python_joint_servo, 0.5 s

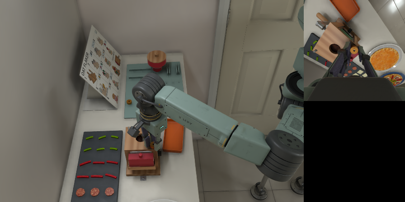R joints -54 113 80 95 65 97 -79, 719 16 910, -1 -1 -100, -56 83 0, 20. Torso joints 529. Camera 781 599 1728, -8 -68 -73, -98 17 -5
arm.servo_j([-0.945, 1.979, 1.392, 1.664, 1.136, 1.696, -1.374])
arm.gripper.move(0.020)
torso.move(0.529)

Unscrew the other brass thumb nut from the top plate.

arm.servo_j([-0.938, 1.941, 1.358, 1.668, 1.181, 1.732, -1.762])
arm.gripper.move(0.036)
